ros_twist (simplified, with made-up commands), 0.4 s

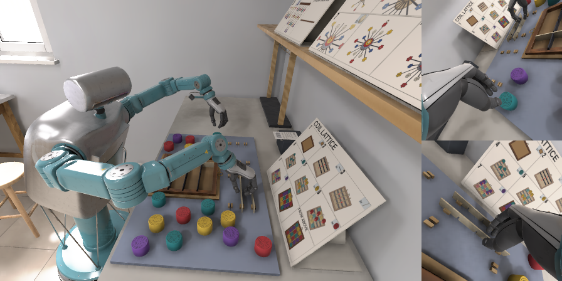R 748 -139 42, 0 0 -100, 100 3 0, 16, tips 15 32 124, 21 62 125, 4 63 125. L 628 265 99, 0 0 -100, -88 47 0, 16, tips 15 -31 125, 21 -62 125, 4 -62 125. Base. Camera 690 -771 616, -8 86 -51, 100 10 1

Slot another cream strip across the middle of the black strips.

right_twist: {linear: {x: 0.001, y: 0.000, z: -0.015}, angular: {x: 0.00, y: 0.00, z: 0.00}}
right_gripper: {position: 0.016}
right_thumb: {thumb_x: 0.000, thumb_y: 0.000, thumb_z: 0.000}
right_index: {index_x: 0.000, index_y: 0.000, index_z: 0.000}
right_middle: {middle_x: 0.000, middle_y: 0.000, middle_z: 0.000}
left_twist: {linear: {x: 0.000, y: 0.000, z: 0.000}, angular: {x: 0.00, y: 0.00, z: 0.00}}
left_gripper: {position: 0.016}
left_thumb: {thumb_x: 0.000, thumb_y: 0.000, thumb_z: 0.000}
left_index: {index_x: 0.000, index_y: 0.000, index_z: 0.000}
left_middle: {middle_x: 0.000, middle_y: 0.000, middle_z: 0.000}
cmd_vel: {linear: {x: 0.000, y: 0.000}, angular: {z: 0.000}}
